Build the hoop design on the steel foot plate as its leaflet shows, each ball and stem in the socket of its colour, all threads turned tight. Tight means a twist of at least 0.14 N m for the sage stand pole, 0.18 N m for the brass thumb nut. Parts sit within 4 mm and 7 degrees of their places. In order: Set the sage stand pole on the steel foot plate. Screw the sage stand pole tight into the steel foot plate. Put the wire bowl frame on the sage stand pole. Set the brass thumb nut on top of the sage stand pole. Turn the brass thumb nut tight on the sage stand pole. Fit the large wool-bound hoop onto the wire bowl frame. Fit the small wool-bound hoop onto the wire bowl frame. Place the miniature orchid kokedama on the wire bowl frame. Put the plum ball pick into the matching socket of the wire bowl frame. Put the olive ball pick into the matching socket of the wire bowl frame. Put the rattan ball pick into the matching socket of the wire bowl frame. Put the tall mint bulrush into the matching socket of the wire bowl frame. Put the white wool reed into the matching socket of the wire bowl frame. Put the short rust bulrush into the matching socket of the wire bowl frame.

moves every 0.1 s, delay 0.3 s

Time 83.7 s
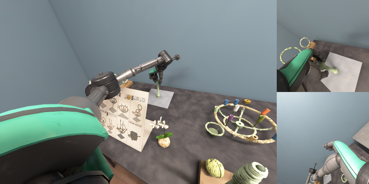C535 R613499251442495582581505558096t515488623i521606624m504606625r487607622l472604602e596566148 L524595408501600500545500411030t515476625i524431625m507431626r490460566l479461559e463550338 E548528

L500500499500501500500t500495500i500502501m500505500
Lt500489500i500508501m500510500
L500500500500502500500t500489500i500511501m500506500
Lt500495500i500507500m500506500
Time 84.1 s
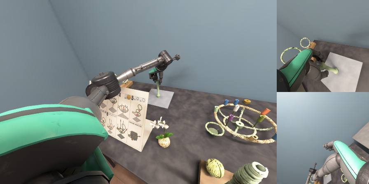C535 R613499251442495582581505558096t515488623i521606624m504606625r487607622l472604602e596566148 L524595408500600500545500411030t515476625i524431625m507431626r490460566l479461559e464550338 E548528

L500500500500501500500t500498499i500502499m500502499
L499500501500501500500t501492497i499502498m499504498r500500499l500500499
L499500501500502500500t501487496i499505498m499506497r500500497l501500497
L499499500500505500500t502481493i499508497m499508496
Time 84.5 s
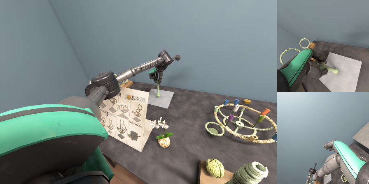C535 R613499251442495582581505558096t515488623i521606624m504606625r487607622l472604602e596566148 L524595408500600500543500410013t515468625i524440626m507439626r490460566l479461559e463550338 E548528

L499499501500520500500r500500497e479496500
L499499501499538499500t502482494i499506498m500508497r500500497l501500498
L499498501499549499500t501482494m500508497l500500498
L499498501500553499500t500483494r500500497l500500498
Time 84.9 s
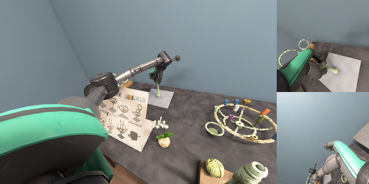C535 R613499251442495582581505558096t515488623i521606624m504606625r487607622l472604602e596566148 L524595408500600500536500407008t515465624i523443624m506441624r490460563l479461557e462550338 E548528

L499499500500553499500t499482494r500500497l500500498
L499499501500551499500
L499499501500549499500r500499497l500499498e495498499
L500498501500547498500
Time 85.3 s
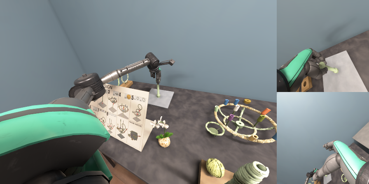C535 R613499251442495582581505558096t515488623i521606624m504606625r487607622l472604602e596565148 L524595407499600499467499406008t517465624i523443624m506442625r490460560l479461554e448549337 E548528

L500499501500547498500
L500499501500548499500t498483494r499499499l500499499
L500499501500544499500
L501499500500526499500
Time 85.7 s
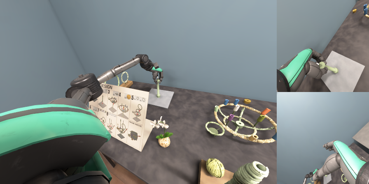C535 R613499251442495582581505558096t515488623i521606624m504606625r487607622l472604602e596565148 L524595407499600500414499450008t517465624i523443624m506442625r491459557l479460552e445548336 E548528

Lt497483494i499506498r500498499l500499499
L501498500499502500500
hold
hold
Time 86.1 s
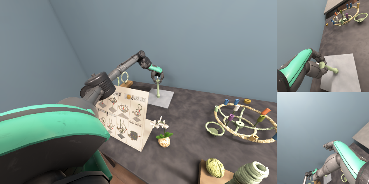C535 R613499251442495582581505558096t515488623i521606624m504606625r487607622l472604602e596565148 L524595407500600500400500496007t517465624i523443624m506442625r490459557l478459551e458550338 E548528

L502499500500499500500t498489497i499504499m500505498
Lt499497500i500501500m500501500
L501499500500498500500t500501500i500499500m500499500
L501499501500495501500i500498500m500498500
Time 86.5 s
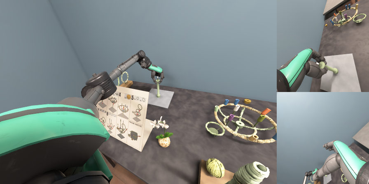C535 R613499251442495582581505558096t515488623i521606624m504606625r487607622l472604602e596565148 L524595407500600499400500497008t516465624i523443624m506442625r490457556l478458551e459550338 E548528

L501499501500479501500t500501499i500497500m500498500
L501499500500462500500t500501499i500497500m500497500
L500499499500455500500t499505499i500493500m500493500r500501502l500501501e464492494
L501499499500454500500t499508500i500492501m500492500r500503504l501502505
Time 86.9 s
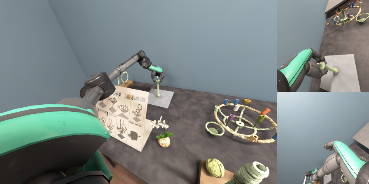C535 R613499251442495582581505558096t515488623i521606624m504606625r487607622l472604602e596565148 L524595407499600500401499489013t517468625i523442625m506440625r490457556l478458551e457550338 E548528

L501499500500453500500t499507500i500493500r500502506l500501504
L501500500500453500500t499503500i500495500r500501503l501502504
L500499501500452500500i500498500m501499500r500500502l500501504
L500500501500449500500r500500502l501501504
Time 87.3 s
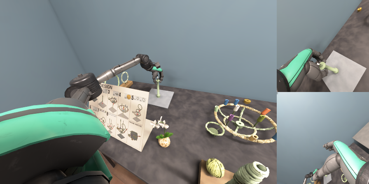C535 R613499251442495582581505558096t515488623i521606624m504606625r487607622l472604602e596566148 L524595407499600499428499431026t515474624i523434625m506433625r490459559l478460553e445548336 E548528

L500500501500446501500
L500500501500444501500r500500502e546502506
L500499500500451501500r500500502l500500501
L500499499500471501500r500500502
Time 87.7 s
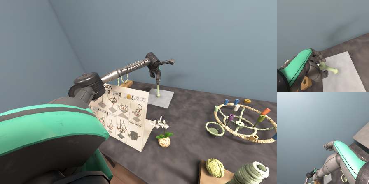C535 R613499251442495582581505558096t515488623i521606624m504606625r487607622l472604602e596565148 L524595408501600499491499400030t515476624i523431625m507431625r490460562l479461558e448548337 E548528

Lr500500502
hold
hold
Lt500498500i500503500m500504500
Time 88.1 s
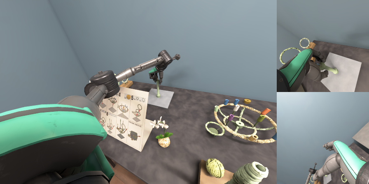C535 R613499251442495582581505558096t515488623i521606624m504606625r487607622l472604602e596565148 L524595408501600501545500411030t515476624i523431625m507431625r490460565l478461559e463549338 E548528

L500500500500501501500t500492500i500509500m500509500
L500500500500502500500t500490500i500511500m500511500
L500500500500502500500t500491501i500505500m500505500
L499500500500502500500t500498501i500504500m500504500
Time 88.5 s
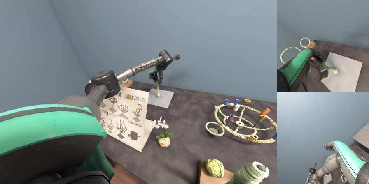C535 R613499251442495582581505558096t515488623i521606624m504606625r487607622l472604602e596566148 L524595408500600500545500411027t515475624i523433625m507433625r490460566l478461559e464549338 E548528

Lt501498499i500501499m499502499
L499500500499501500500t501490496i499505498m499505497r500500498l501499498
L500500500499505500500t502483493i499507497m499508496r500500497
L500499500500521500500t501483494i499506498l501500497
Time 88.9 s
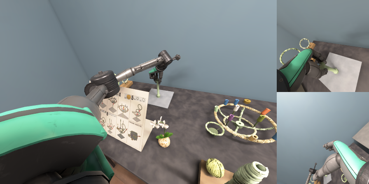C535 R613499251442495582581505558096t515488623i521606624m504606625r487607622l472604602e596566148 L524595408500600500543500410013t515469625i524441625m507440626r490460566l478461559e463549338 E548528

L499499500500538500500t501484494i499507498m500509497r500500497l501500498
L499499499500549499500r500500497l500500498
L499499499500553499500t499485495l500500498e462494494
L499499499500553499500r500500497l500500498
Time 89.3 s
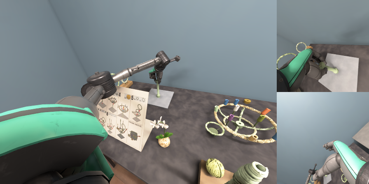C535 R613499251442495582581505558096t515488623i521606624m504606625r487607622l472604602e596566148 L524595408499600500523500403008t517466623i523444624m506442624r490460563l479461557e459549338 E548528

L499499499500551499500
L499499499500549499500t498485495r500499497l500499498
L499499500499547499500
L499499500499547499500
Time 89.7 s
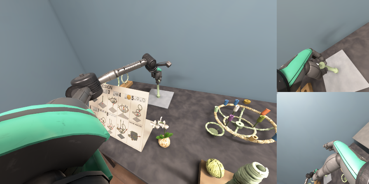C535 R613499251442495582581505558096t515488623i521606624m504606625r487607622l472604602e596566148 L525595407499600500450499413007t517466623i523445624m506442625r490460560l479460554e445548336 E548528

L499499500499549499500r499499498l500499498
L499499500500544499500
L500499499500526499500
Lt497485495r500498499
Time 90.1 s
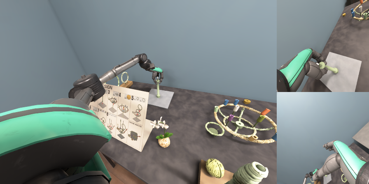C535 R613499251442495582581505558096t515488623i521606624m504606625r487607622l472604602e596566148 L524595407499600500406499465007t517466623i523444624m506442625r490459557l479459553e447549336 E548528

hold
hold
hold
hold
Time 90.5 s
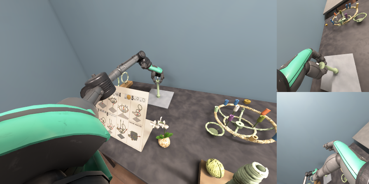C535 R613499251442495582581505558096t515488623i521606624m504606625r487607622l472604602e596566148 L524595407500600501400500496007t516466623i523445624m506442625r490457556l478459551e458550338 E548528

L500498500
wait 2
Lt498490497i499504499m500506498
L500498500500499500500t499498500i500501500m500501500
Lt500501500i500499500m500499500
L500499500499498500500t500501500i500498500m500499500
L500499501499495500500t500501499m500498499
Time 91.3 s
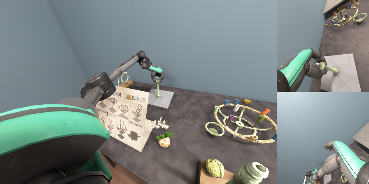C535 R613499251442495582581505558096t515488623i521606624m504606625r487607622l472604602e596566148 L524595407500600500400500496008t516466624i523445624m506442625r490457556l478459551e458550338 E548528

L499499501500493500500t500502500i500497500m500497500
L499499500t499506500i500491500m500492500r500501502l500501501
Lt499509500i500488500m500492500r500504504l501503503
Lt499506500r500501505l501502505
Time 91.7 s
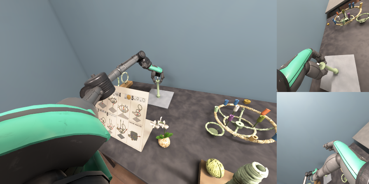C535 R613499251442495582581505558096t515488623i521606624m504606625r487607622l472604602e596566148 L524595407500600500400500491013t516469624i524442625m506440625r490457556l478459551e457550338 E548528

Lt500502500i500495501m500497500r500501503
Lr500500506
Ll500499503
L499500500i500501500r500501505
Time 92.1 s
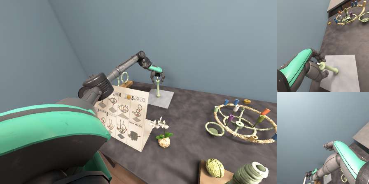C535 R613499251442495582581505558096t515488623i521606624m504606625r487607622l472604602e596566148 L524595407500600500401500488030t515477624i524431625m506432625r490459560l479461555e455550338 E548528

Lr500500502l500500502
L499500501l500500502
hold
L500500500
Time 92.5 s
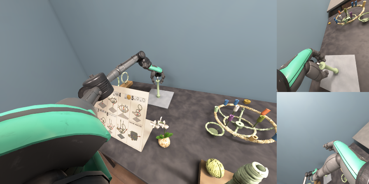C535 R613499251442495582581505558096t515488623i521606624m504606625r487607622l472604602e596566148 L524595407500600500401500488030t515476624i524430626m506431625r490460565l478460558e456550338 E548528

Ll501501500
L500500500500489500500e487496500
L500500500499470500500
L499499499499458500500
L499499498500455500500
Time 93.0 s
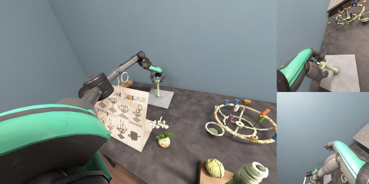C535 R613499251442495582581505558096t515488623i521606624m504606625r487607622l472604602e596566148 L524595408500600500401500488030t515476624i524431625m506431625r490460566l478461560e456550338 E548528

L500499499500454500500
L501500500500452500500
L502500500500451500500
L502499500500449500500
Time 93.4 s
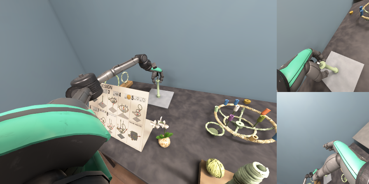C535 R613499251442495582581505558096t515488623i521606624m504606625r487607622l472604602e596566148 L523595407500600499420499440030t515476624i524431625m506431625r490460566l479461559e444548336 E548528

L501499500500448501500e533501507
L500500500500447501500
L501499500500449501500
L501500500500466501500
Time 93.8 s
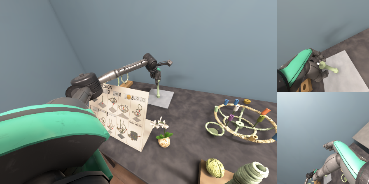C535 R613499251442495582581505558096t515488623i521606624m504606625r487607622l472604602e596566148 L524595407501600499479500402030t515476624i524431625m506431625r490460566l479461559e447548337 E548528

L500500499
L499500499499497501500
hold
hold
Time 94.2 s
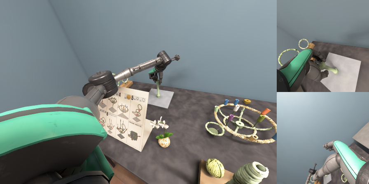C535 R613499251442495582581505558096t515488623i521606624m504606625r487607622l472604602e596566148 L524595408501600501543500410030t515476624i524431625m506431625r490460566l479461559e462549338 E548528

hold
hold
hold
hold
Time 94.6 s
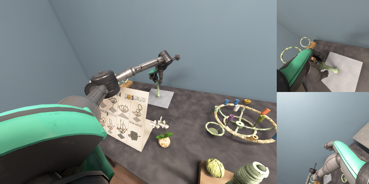C535 R613499251442495582581505558096t515488623i521606624m504606625r487607622l472604602e596566148 L524595408501600500546500411030t515476624i524431625m506431625r490460566l479461559e464549338 E548528

hold
L501500500500501500500t500496500i500505500m500505500
Lt500490500i500511500m500510500
L500500500500502500500t500489500m500511500
Lt500496499i500502499m500502499
L499499500500502500500t500501500i500502500m500502500
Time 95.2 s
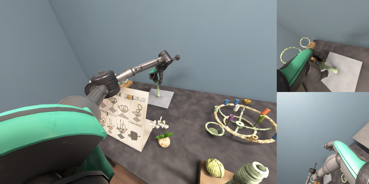C535 R613499251442495582581505558096t515488623i521606624m504606625r487607622l472604602e596566148 L524595407500600500545500411026t515474624i524433626m506433625r490460566l479461559e464549338 E548528

Lt500496499i499503499m500503499
L499499500500501500500t501489497i499508498m500507498r500500497l500499498
L500500500500505500500t501490497i499506498l501500497
L499500500500521500500t501489496i499505498m499506497r500500497
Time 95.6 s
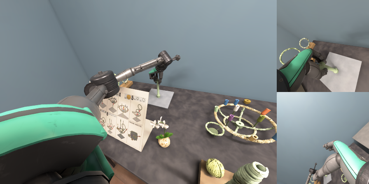C535 R613499251442495582581505558096t515488623i521606624m504606625r487607622l472604602e596566148 L524595408500600500542500409014t515468624i524440625m506439625r490460566l479461559e463549338 E548528

L499499500500538500500t500489496i499505498r500500497l501500497e464495498
L499499500500549499500t500488496m499506497r500500497
L498499500500553499500t500486496i499506498m500507497l500500498
L498499500500552499500t500485495i499507498r500500497l500500498
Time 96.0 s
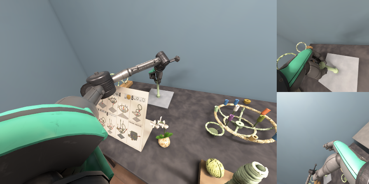C535 R613499251442495582581505558096t515488623i521606624m504606625r487607622l472604602e596566148 L524595407500600500523500403009t516466623i523443625m506442625r490460563l479461557e459549338 E548528

L498499500500549499500t499484495i499508498m500508497l500500498
L499499501500547499500i498508497r500499497l500499498
L499499501500546499500
L499499501500547499500
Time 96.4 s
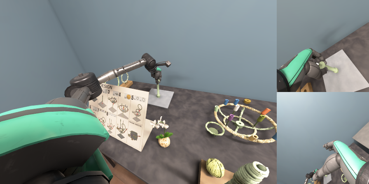C535 R613499251442495582581505558096t515488623i521606624m504606625r487607622l472604602e596565148 L524595407499600500451499413008t517465623i524443625m506442625r491460559l479461554e445547336 E548528

L498499502499547499500r499499499l500499499
L499499502499544499500e544499507
L500499501500529499500
Lt498485494r500499499l500499499
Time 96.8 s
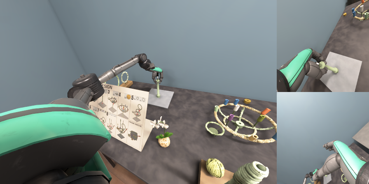C535 R613499251442495582581505558096t515488623i521606624m504606625r487607622l472604602e596565148 L524595407499600500407499464008t517465623i523443625m506442625r491459557l479460552e446549336 E548528

hold
hold
L500500500500500500500
hold
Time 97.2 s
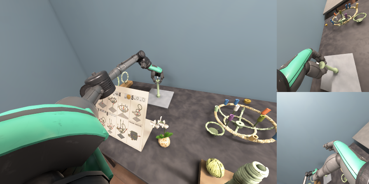C535 R613499251442495582581505558096t515488623i521606624m504606625r487607622l472604602e596565148 L523595407500600500400500497007t517465623i523443625m506442625r490458556l478459551e458549338 E548528

hold
hold
L500500500500500500500t497485495r500499500
hold
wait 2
